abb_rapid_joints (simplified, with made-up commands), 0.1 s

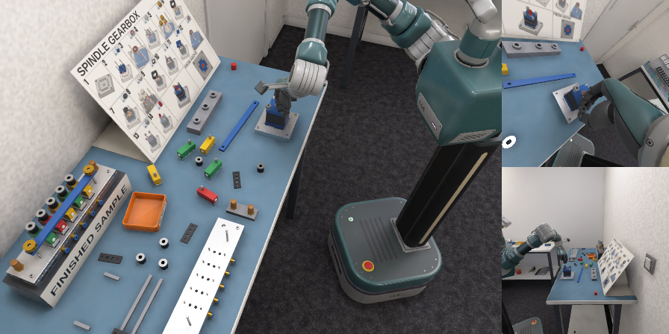R joints 126 18 -120 101 -72 103 -24, 484 -85 127, -1 1 -100, 4 -100 -1, 8, tips 15 35 124, 23 59 125, 6 59 125, -10 42 58, -22 42 53. Torso joints 602. Base. Camera 713 699 915, -11 -60 -79, -99 17 0
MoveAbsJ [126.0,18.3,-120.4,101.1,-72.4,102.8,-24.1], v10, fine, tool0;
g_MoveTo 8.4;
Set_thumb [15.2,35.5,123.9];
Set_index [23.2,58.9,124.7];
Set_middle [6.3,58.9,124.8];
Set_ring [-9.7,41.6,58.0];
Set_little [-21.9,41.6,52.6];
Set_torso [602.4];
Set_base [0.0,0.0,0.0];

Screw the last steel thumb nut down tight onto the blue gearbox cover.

MoveAbsJ [129.0,27.0,-119.9,112.6,-86.2,96.0,-44.3], v500, fine, tool0;
g_MoveTo 0.0;
Set_thumb [15.3,40.4,122.5];
Set_index [22.7,56.2,123.8];
Set_middle [6.3,56.9,123.6];
Set_ring [-9.8,41.0,58.6];
Set_little [-21.4,40.8,53.1];
Set_torso [601.4];
Set_base [0.0,-0.1,0.0];
